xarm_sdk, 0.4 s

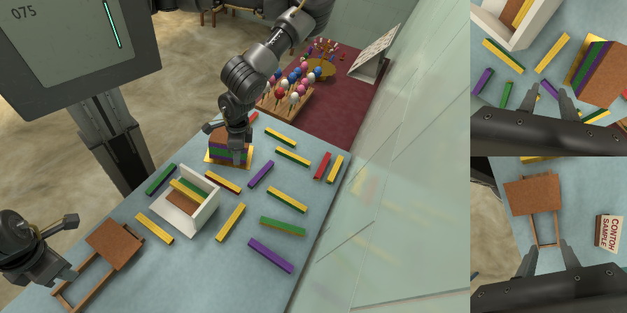R 380 -290 157, 0 0 -100, 96 29 0, 42. L 408 231 164, 8 2 -100, -67 74 -4, 38. Base. Camera 708 -108 741, -41 45 -79, 69 72 5
right.set_servo_cartesian([379.9, -290.4, 157.0, 180.0, 0.1, 107.1])
right.set_gripper_position(327)
left.set_servo_cartesian([407.7, 230.9, 164.0, -177.5, 4.1, -137.5])
left.set_gripper_position(292)
base.move(0.0, 0.0, 0.0)

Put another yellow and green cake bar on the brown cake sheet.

right.set_servo_cartesian([380.1, -290.2, 157.2, 180.0, 0.1, 107.1])
left.set_servo_cartesian([484.7, 324.3, 143.4, -172.4, 5.3, -111.9])
